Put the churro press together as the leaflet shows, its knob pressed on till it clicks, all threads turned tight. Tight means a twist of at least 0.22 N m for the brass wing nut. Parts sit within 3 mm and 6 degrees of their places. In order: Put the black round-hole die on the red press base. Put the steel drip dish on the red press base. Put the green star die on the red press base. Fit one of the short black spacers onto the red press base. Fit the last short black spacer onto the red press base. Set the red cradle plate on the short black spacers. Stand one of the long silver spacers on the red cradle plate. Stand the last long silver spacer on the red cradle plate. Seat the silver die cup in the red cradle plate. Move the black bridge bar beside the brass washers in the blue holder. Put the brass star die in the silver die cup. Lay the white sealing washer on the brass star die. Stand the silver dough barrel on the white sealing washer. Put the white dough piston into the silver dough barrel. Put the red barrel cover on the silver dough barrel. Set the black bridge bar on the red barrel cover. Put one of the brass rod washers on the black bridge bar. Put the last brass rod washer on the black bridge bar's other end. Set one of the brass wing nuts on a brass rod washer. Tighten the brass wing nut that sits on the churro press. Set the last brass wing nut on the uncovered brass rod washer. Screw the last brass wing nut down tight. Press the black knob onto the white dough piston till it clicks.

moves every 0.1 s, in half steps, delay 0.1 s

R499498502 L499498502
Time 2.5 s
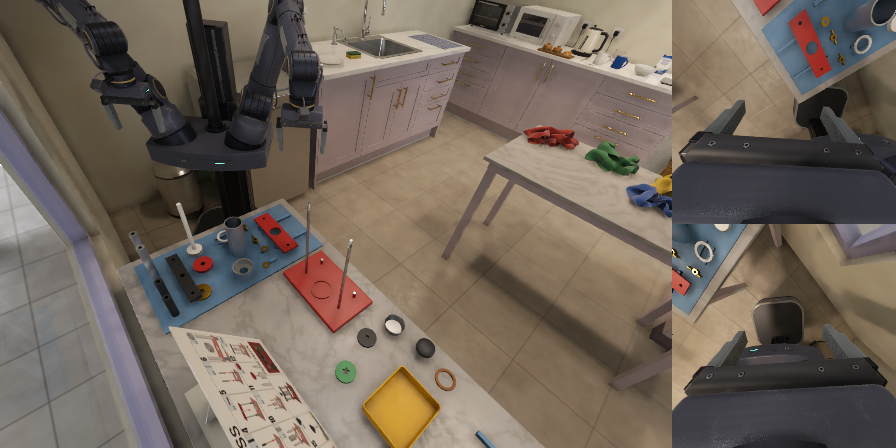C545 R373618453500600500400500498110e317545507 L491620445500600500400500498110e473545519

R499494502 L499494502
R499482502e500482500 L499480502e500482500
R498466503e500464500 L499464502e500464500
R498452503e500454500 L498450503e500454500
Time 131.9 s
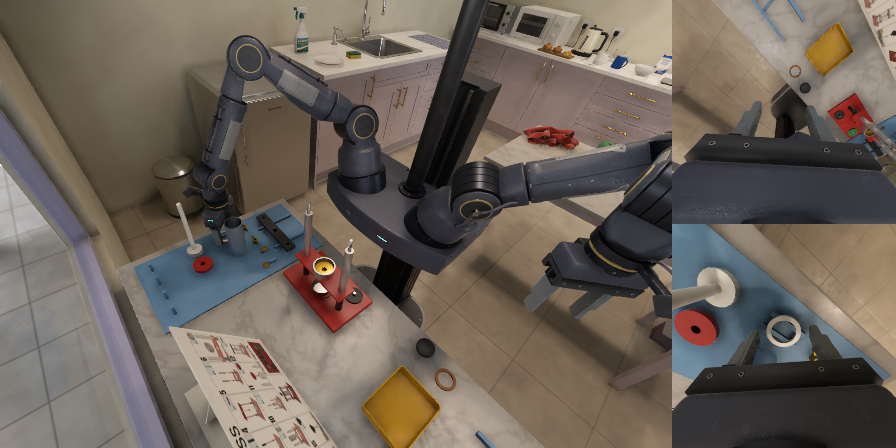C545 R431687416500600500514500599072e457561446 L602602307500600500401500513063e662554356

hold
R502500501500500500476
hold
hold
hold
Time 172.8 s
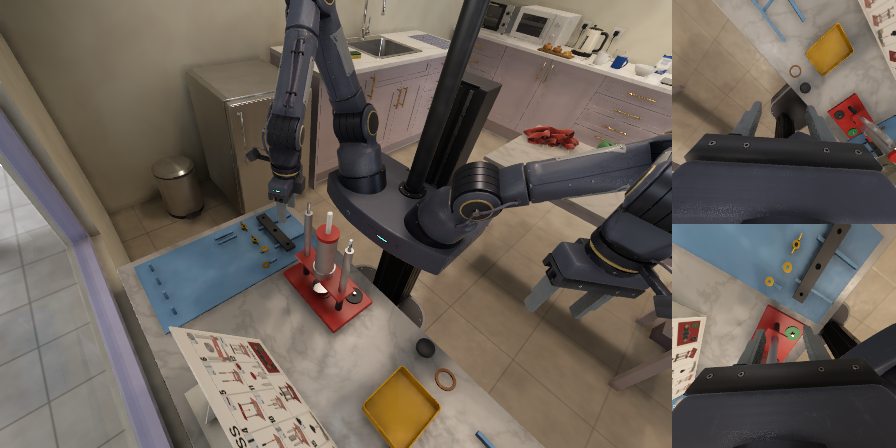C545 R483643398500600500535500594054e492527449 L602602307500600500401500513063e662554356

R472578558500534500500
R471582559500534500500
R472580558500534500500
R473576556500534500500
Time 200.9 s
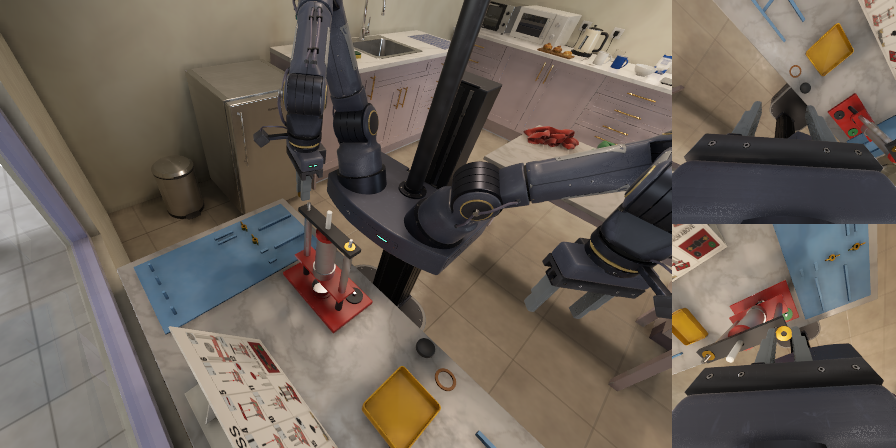C545 R496614385500600500462500593022e498523457 L602602307500600500401500513063e662554356

R508502498
R516504493
R519510490
R518514492
R511514497
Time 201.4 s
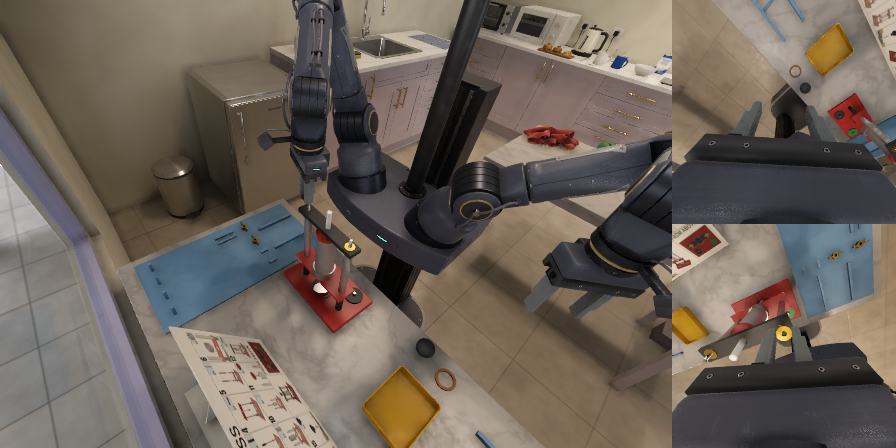C545 R499616383500600500462500593022e498523454 L602602307500600500401500513063e662554356

R502510501
R499508502
R499508502
hold
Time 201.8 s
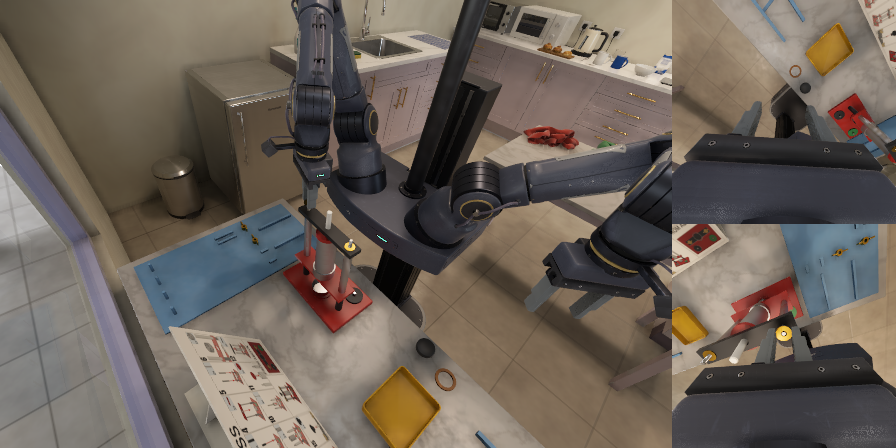C545 R500618383500600500462500593022e497524453 L602602307500600500401500513063e662554356

hold
hold
R500508504
R500518504
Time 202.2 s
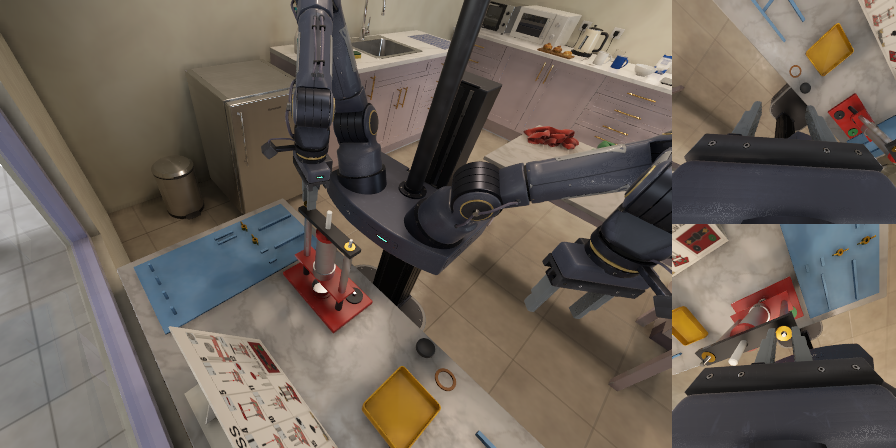C545 R500619383500600500462500593022e497524452 L602602307500600500401500513063e662554356

R501522503
R501518503500500500514
hold
hold
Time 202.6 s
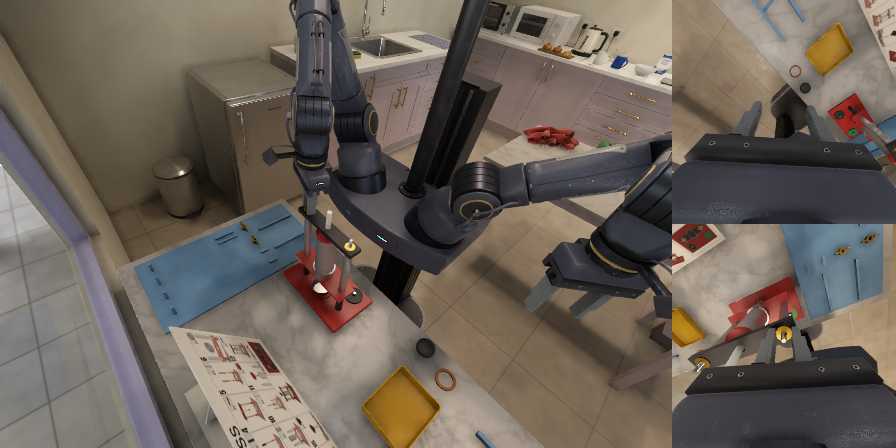C545 R500623383500600500462500593024e496524451 L602602307500600500401500513063e662554356

hold
hold
R499490502
R495478502500502500500
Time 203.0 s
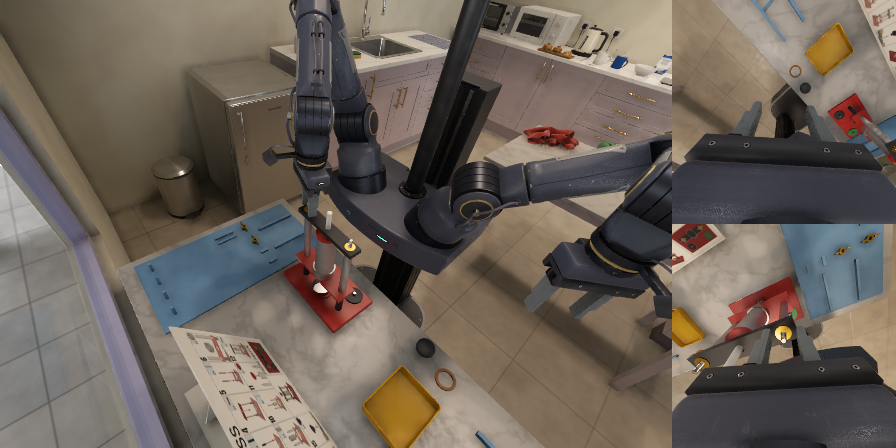C545 R500622383500600500462500593036e496524451 L602602307500600500401500513063e662554356

R479464497500510500500
R463460497500518500500
R451462498498524499500
R444468501500530500500
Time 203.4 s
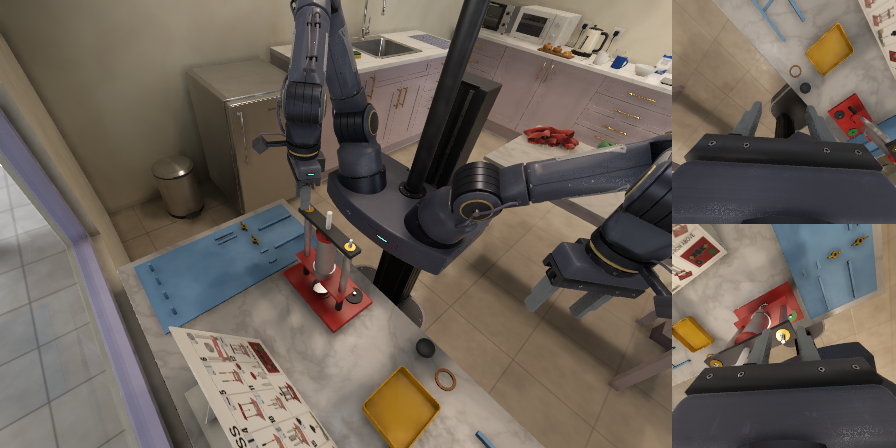C545 R493614382500600500473500596036e497524454 L602602307500600500401500513063e662554356

R446496511500534500500
R451526521500534500500
R456548530500536500500
R458560534499538502500
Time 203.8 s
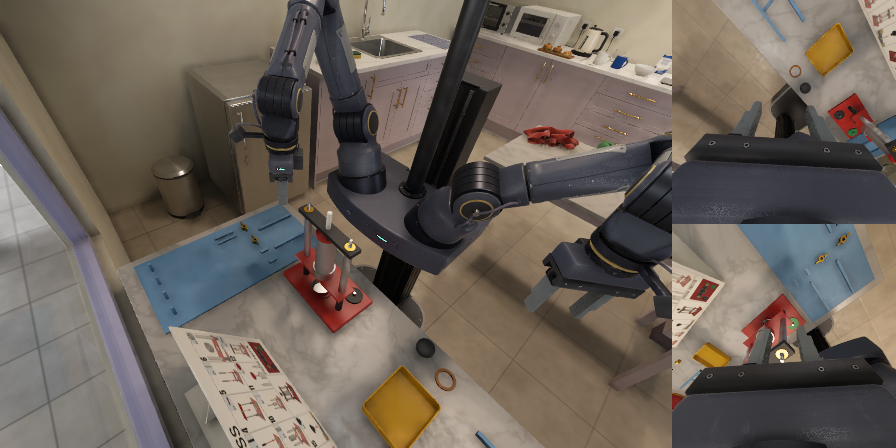C545 R482618385500600500499500600036e495524454 L602602307500600500401500513063e662554356

R461570536499536502500
R462576538500536500500e475514491
R463584541500536500500
R465586542500536500500
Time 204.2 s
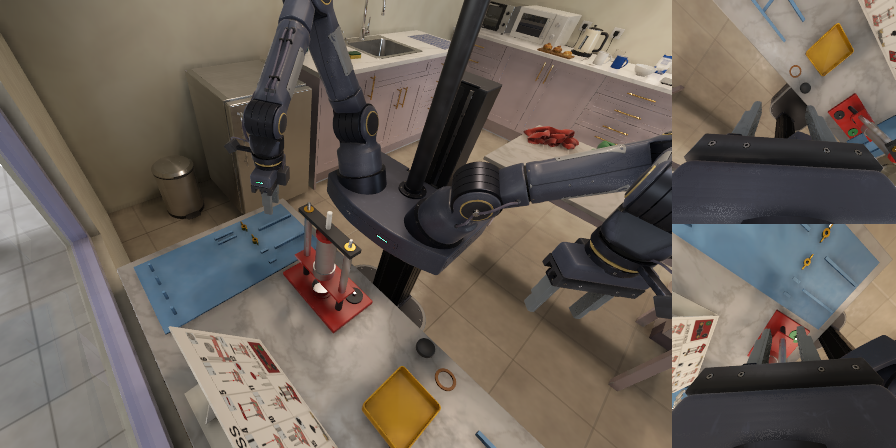C545 R474635393500600500526500597036e491527452 L602602307500600500401500513063e662554356

R465588542500536500500
R465588542499536502500
R466586540499536502500
R466586543500536500500
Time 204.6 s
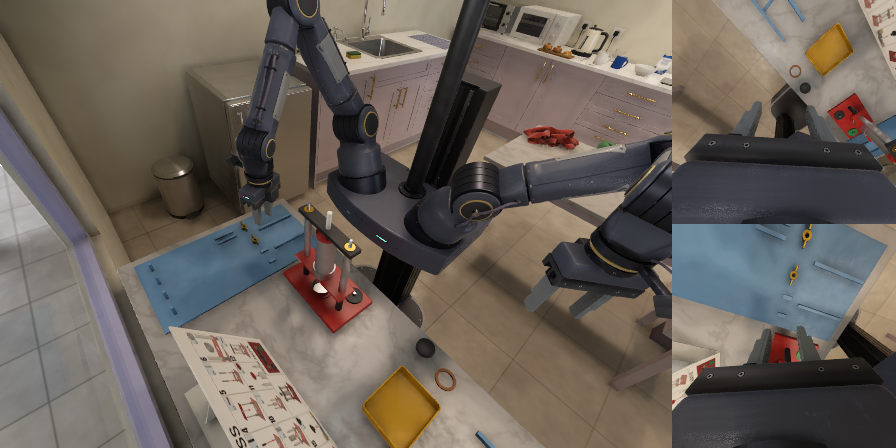C545 R466654402500600500551500586036e483533445 L602602307500600500401500513063e662554356

R465588542500536500500
R465588542499536502500
R467582539499534502500
R470572536500530500500
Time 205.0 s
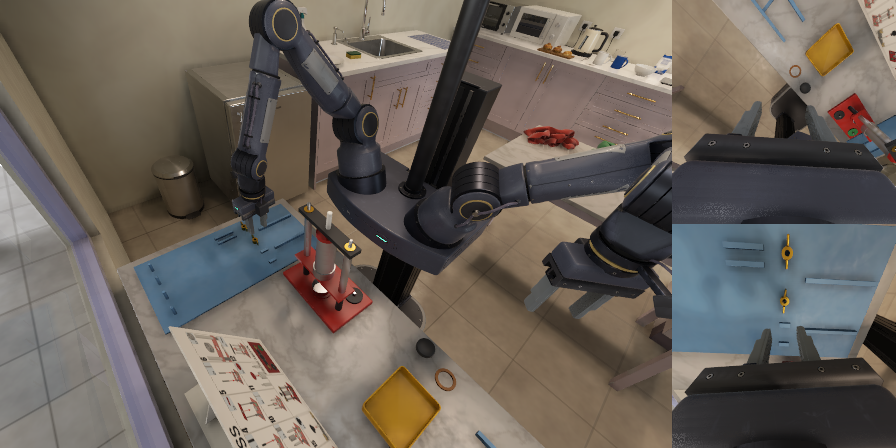C545 R459673410500600500572500570036e474542437 L602602307500600500401500513063e662554356

R480554528500524500500
R487532518499514502500
R495512509499506502500
hold
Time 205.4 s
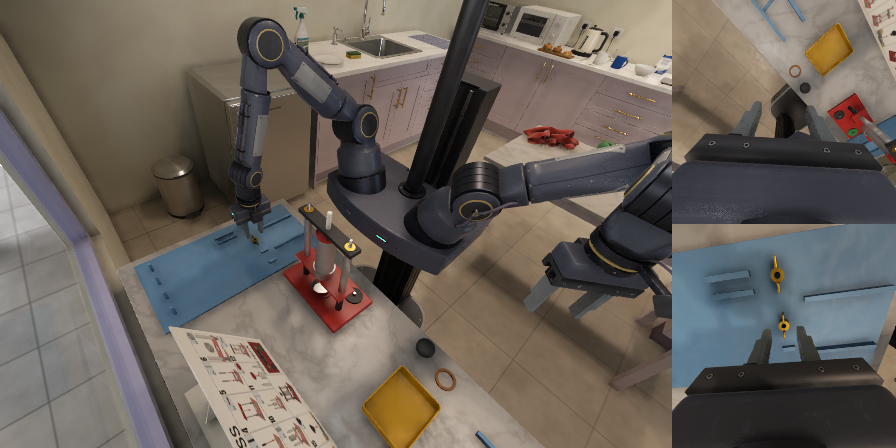C545 R456681414500600500580500560036e469548435 L602602307500600500401500513063e662554356

hold
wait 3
R503498499
hold
hold
